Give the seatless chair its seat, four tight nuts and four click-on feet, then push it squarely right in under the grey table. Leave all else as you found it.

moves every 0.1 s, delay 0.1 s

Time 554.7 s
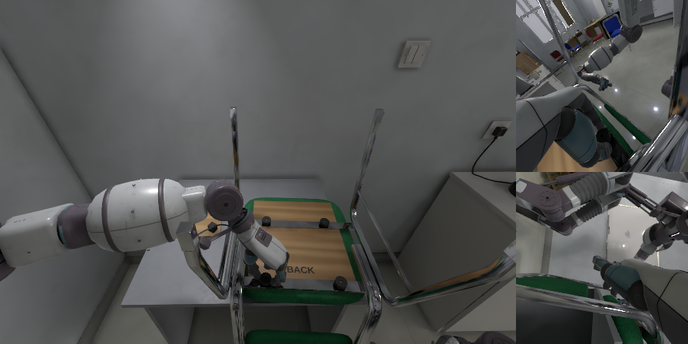C536 R579677303430537561429467438000t583618598i533601630m507605637e602650185 L504641325499600499406500533013t522465653i523419654m509445587e376580299 E500535

Lt497484496i505516495
Lt497483496i506517495
Lt496481496i506517495
Lt497480496i504518495
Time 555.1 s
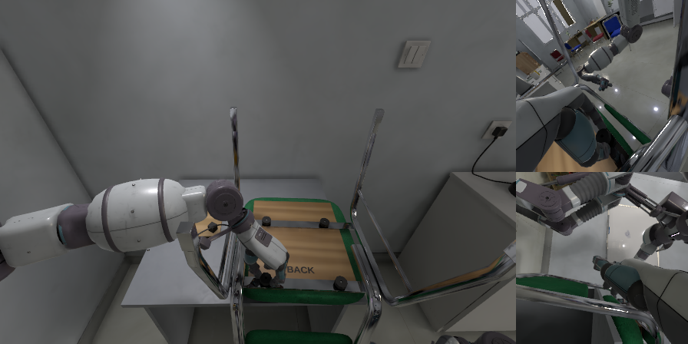C536 R579677303430537561429467438000t583618598i533601630m507605637e602650185 L504641325499600499406500533012t517464653i528420654m509445587e376580299 E500535

Lt499479497i503518495
Lt501479497i501518495
Lt503479497i499518495
Lt496497500i503502500
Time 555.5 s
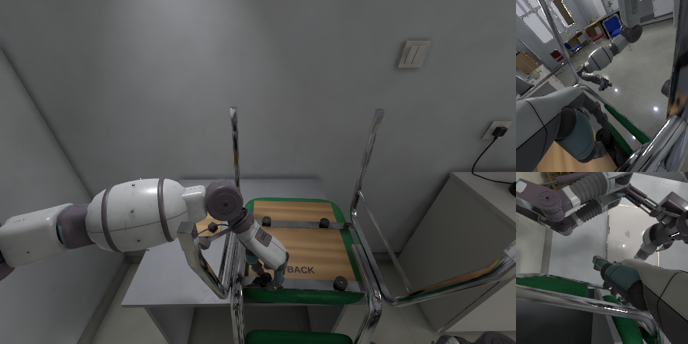C536 R579677303430537561429467438000t583618598i533601630m507605637e602650185 L503641325499600499406499533004t508460653i537425654m509445587e376580299 E500535

Lt495501500i504498500
Lt496502500i504497500
Lt501504500i500494500
Lt509508500i492491500
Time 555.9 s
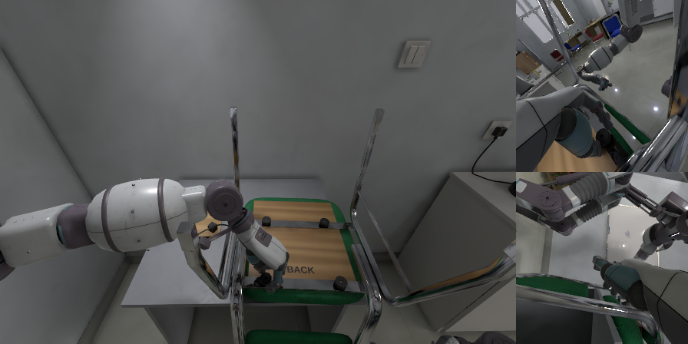C536 R579677303430537561429467438000t583618598i533601630m507605637e602650185 L504641325499600499406499533003t502459653i542426654m509445587e376580299 E500535

Lt516510500i484490500
Lt517508500i483493500
Lt511501499i489501499
Lt506491498i496510498
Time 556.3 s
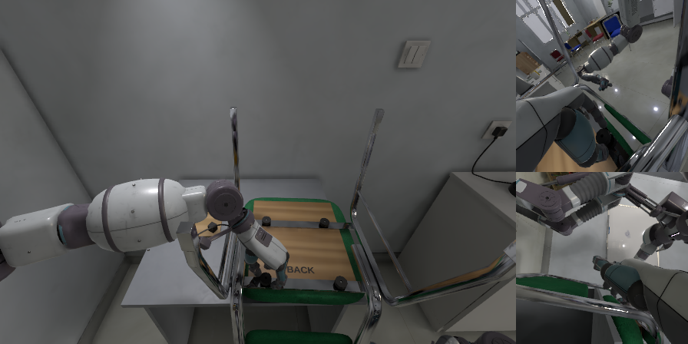C536 R579677303430537561429467438000t583618598i533601630m507605637e602650185 L504641325499600499406500533018t517468653i528414654m509445587e376580299 E500535

Lt503483497i501517497
Lt499483496i503517496
Lt498484496
Lt498484496i504516496
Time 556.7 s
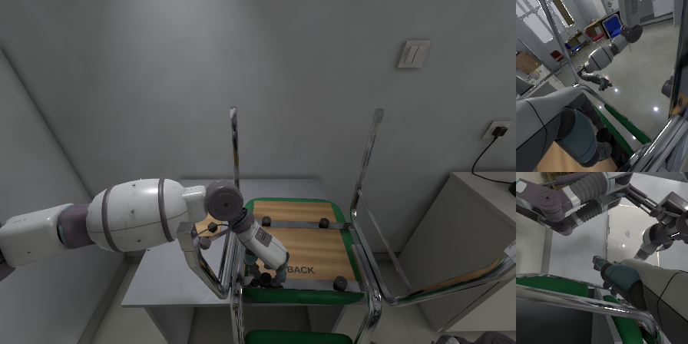C536 R579677303430537561429467438000t583618598i533601630m507605637e602650185 L504641325499600499406500533013t521465653i524419654m509445587e376580299 E500535

Lt498483496i504516495
Lt498482496i504517495
Lt498481496i504517495
Lt500480497i504518495
